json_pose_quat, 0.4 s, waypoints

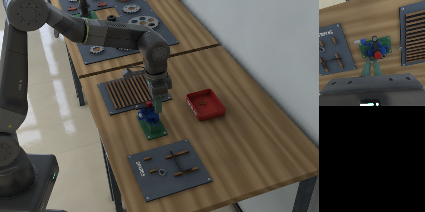R 531 180 83, 0 0 -100, -30 95 0, 8. Base. Camera 662 -853 941, -9 77 -63, 100 8 -5
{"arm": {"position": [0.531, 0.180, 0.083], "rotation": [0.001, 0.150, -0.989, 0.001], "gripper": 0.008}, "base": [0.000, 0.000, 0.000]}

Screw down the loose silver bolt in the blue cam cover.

{"arm": {"position": [0.530, 0.174, 0.083], "rotation": [-0.002, -0.291, -0.957, 0.001], "gripper": 0.000}}
